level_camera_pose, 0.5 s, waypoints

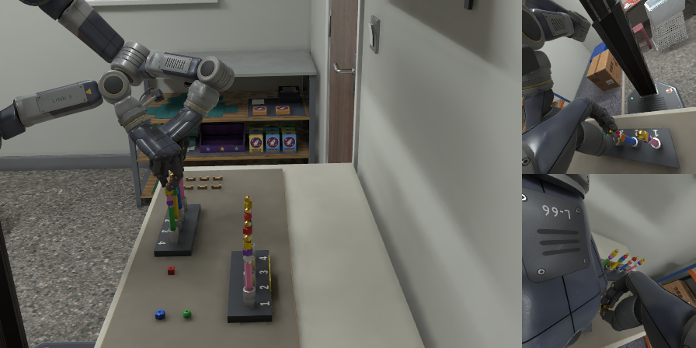R -220 523 1187, 0 100 1, 85 0 -53, 4, tips 15 37 124, 24 55 125, 6 57 125, -10 41 56, -22 41 51. L -220 523 1299, 0 100 0, 88 0 48, 4, tips 16 -37 124, 24 -54 125, 6 -58 125, -10 -42 56, -22 -42 51. Base. Camera 1462, -1 39 92, 100 3 0
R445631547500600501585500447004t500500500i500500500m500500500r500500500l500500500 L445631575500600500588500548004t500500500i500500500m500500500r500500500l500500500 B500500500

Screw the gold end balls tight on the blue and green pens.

R445631547500600500582500442000t501513496i499495498m500492496 L445631575500600500590500543000t499488496i499504499m499508497r500501500l501501501
